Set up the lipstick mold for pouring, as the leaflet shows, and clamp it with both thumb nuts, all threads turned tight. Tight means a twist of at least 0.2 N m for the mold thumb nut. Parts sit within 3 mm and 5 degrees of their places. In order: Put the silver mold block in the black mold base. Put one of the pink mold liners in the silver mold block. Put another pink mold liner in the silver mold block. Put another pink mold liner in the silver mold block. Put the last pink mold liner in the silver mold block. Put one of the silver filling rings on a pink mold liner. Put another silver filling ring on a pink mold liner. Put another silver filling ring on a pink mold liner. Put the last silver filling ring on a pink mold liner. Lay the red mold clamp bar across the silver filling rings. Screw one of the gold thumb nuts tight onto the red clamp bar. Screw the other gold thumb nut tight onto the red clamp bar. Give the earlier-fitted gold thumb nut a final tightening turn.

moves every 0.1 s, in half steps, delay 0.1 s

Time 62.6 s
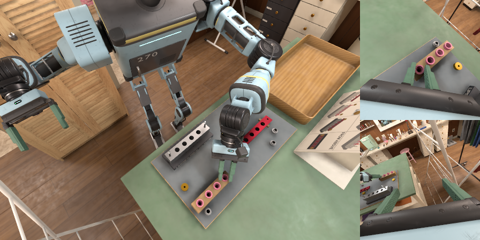C558 R400615306551548429417508445110e334639390 L531661289490574433401500515022e574622393

L498458499
L487432506
L473422516
L441442533502500501500
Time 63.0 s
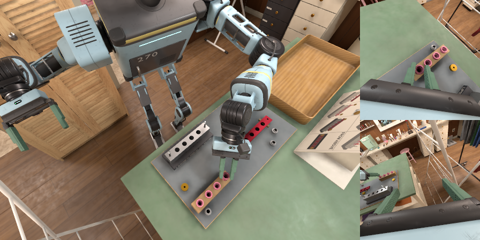C558 R400615306551548429417508445110e334639390 L531653289491574433401500514022e574618393

L421474547502498501500
L408492551500498500500e484494486
L408496553500498500500e479494482
L408496553500498500500e473500480
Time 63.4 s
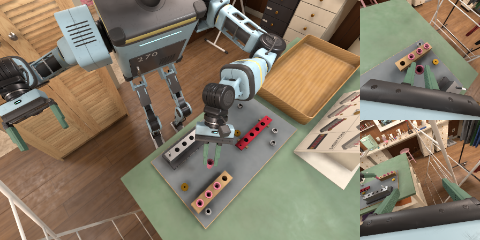C558 R400615306551548429417508445110e334639390 L515645299491574433401500513022e573614391

L410498554500498500500e465500474
L416496548500498500500
L432498539
L457506525
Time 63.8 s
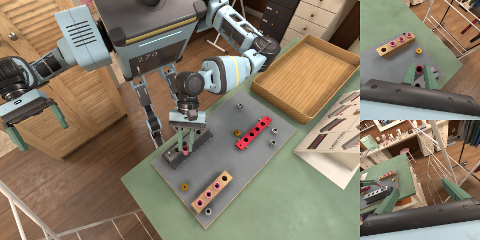C558 R400615306551548429417508445110e334639390 L496645310492574433401500512022e566614386

L478514513
hold
L497504501
hold
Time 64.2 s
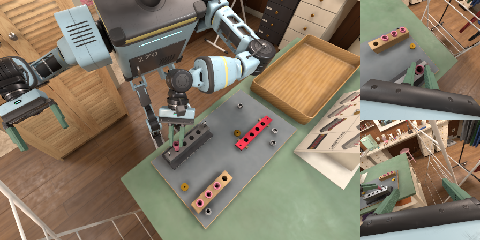C558 R400615306551548429417508445110e334639390 L490646314492574433401500512022e563615384

hold
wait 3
L503502499502498501500
L503506499506498500500
L500510500
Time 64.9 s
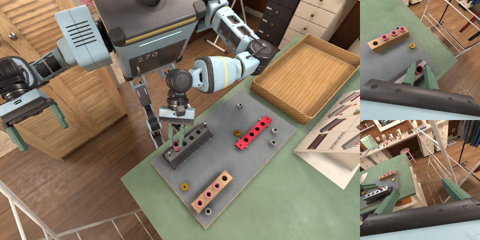C558 R400615306551548429417508445110e334639390 L490646314492574433401500511022e563615384

L500512500
L500514500
L500512500
L500506500
